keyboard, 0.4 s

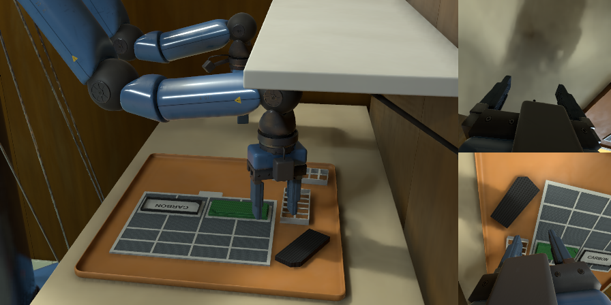R 82 491 832, 0 100 0, -97 0 -24, 56. L 32 487 1329, 0 100 0, 7 0 -100, 94. Base. Camera 546, 0 42 91, 100 0 0

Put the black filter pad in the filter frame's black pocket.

R> d30 f4 s39 e36
